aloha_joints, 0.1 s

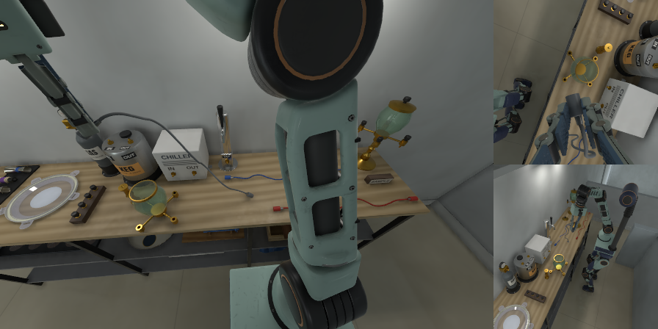R joints -12 25 76 63 -31 101 -50, 292 407 515, 13 11 -99, 79 59 17, 19. Torso joints 399. Base. Head -5 47. Camera 0 128 684, 68 -6 -73, -9 -100 0
[-0.213, 0.428, 1.329, 1.096, -0.548, 1.770, -0.874, 0.14, 0.399, 0.000, 0.000, 0.000, -0.085, 0.821]

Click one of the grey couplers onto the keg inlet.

[-0.372, 0.457, 1.252, 1.080, -0.720, 1.738, -0.920, 0.00, 0.399, 0.000, 0.000, 0.000, -0.085, 0.821]
